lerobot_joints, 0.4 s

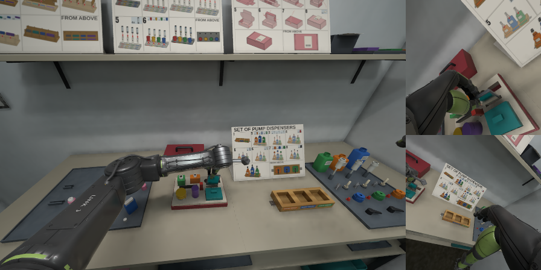R joints 120 72 -58 113 -81 115 -137, 333 -336 463, -1 0 -100, 100 0 -1, 96, tips 15 -12 123, 21 106 124, 4 106 125, -13 107 122, -28 104 102. L joints 79 15 -85 84 41 -94 80, 570 52 117, -3 14 -99, -97 -26 -1, 2, tips 15 -38 125, 24 -54 126, 6 -56 125, -10 -43 56, -22 -42 51. Torso joints 462. Base. Head 10 30. Camera 112 13 605, 85 15 -51, 17 -99 0
{"right_j1.pos": 119.9, "right_j2.pos": 71.7, "right_j3.pos": -57.6, "right_j4.pos": 113.4, "right_j5.pos": -81.3, "right_j6.pos": 114.7, "right_j7.pos": -137.1, "right_grip.pos": 100, "right_thumb_x.pos": 15.0, "right_thumb_y.pos": -12.1, "right_thumb_z.pos": 123.0, "right_index_x.pos": 21.1, "right_index_y.pos": 105.7, "right_index_z.pos": 124.2, "right_middle_x.pos": 4.0, "right_middle_y.pos": 106.3, "right_middle_z.pos": 125.3, "right_ring_x.pos": -12.5, "right_ring_y.pos": 106.7, "right_ring_z.pos": 121.6, "right_little_x.pos": -28.2, "right_little_y.pos": 104.4, "right_little_z.pos": 102.2, "left_j1.pos": 78.5, "left_j2.pos": 14.6, "left_j3.pos": -84.5, "left_j4.pos": 84.3, "left_j5.pos": 40.6, "left_j6.pos": -94.0, "left_j7.pos": 79.5, "left_grip.pos": 2, "left_thumb_x.pos": 15.0, "left_thumb_y.pos": -38.0, "left_thumb_z.pos": 124.9, "left_index_x.pos": 24.0, "left_index_y.pos": -54.5, "left_index_z.pos": 125.6, "left_middle_x.pos": 5.9, "left_middle_y.pos": -55.6, "left_middle_z.pos": 125.2, "left_ring_x.pos": -9.9, "left_ring_y.pos": -43.1, "left_ring_z.pos": 56.0, "left_little_x.pos": -22.0, "left_little_y.pos": -41.6, "left_little_z.pos": 50.8, "t1.pos": 461.8, "forward.pos": 0.0, "left.pos": 0.0, "turn_left.pos": 0.0, "pan.pos": 9.8, "tilt.pos": 30.2}

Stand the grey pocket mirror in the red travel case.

{"right_j1.pos": 119.9, "right_j2.pos": 71.7, "right_j3.pos": -57.6, "right_j4.pos": 113.4, "right_j5.pos": -81.3, "right_j6.pos": 114.7, "right_j7.pos": -137.1, "right_grip.pos": 100, "right_thumb_x.pos": 14.9, "right_thumb_y.pos": -12.0, "right_thumb_z.pos": 123.1, "right_index_x.pos": 21.1, "right_index_y.pos": 105.6, "right_index_z.pos": 124.3, "right_middle_x.pos": 3.9, "right_middle_y.pos": 106.3, "right_middle_z.pos": 125.3, "right_ring_x.pos": -12.6, "right_ring_y.pos": 106.7, "right_ring_z.pos": 121.6, "right_little_x.pos": -28.2, "right_little_y.pos": 104.3, "right_little_z.pos": 102.2, "left_j1.pos": 77.7, "left_j2.pos": 14.6, "left_j3.pos": -84.9, "left_j4.pos": 83.7, "left_j5.pos": 39.9, "left_j6.pos": -93.0, "left_j7.pos": 79.6, "left_grip.pos": 0, "left_thumb_x.pos": 17.4, "left_thumb_y.pos": -53.9, "left_thumb_z.pos": 119.6, "left_index_x.pos": 21.7, "left_index_y.pos": -45.1, "left_index_z.pos": 121.9, "left_middle_x.pos": 5.8, "left_middle_y.pos": -49.9, "left_middle_z.pos": 122.6, "left_ring_x.pos": -10.0, "left_ring_y.pos": -43.3, "left_ring_z.pos": 55.9, "left_little_x.pos": -21.7, "left_little_y.pos": -41.6, "left_little_z.pos": 50.7, "t1.pos": 461.8, "forward.pos": -0.1, "left.pos": 0.1, "turn_left.pos": 0.0, "pan.pos": 9.8, "tilt.pos": 30.2}
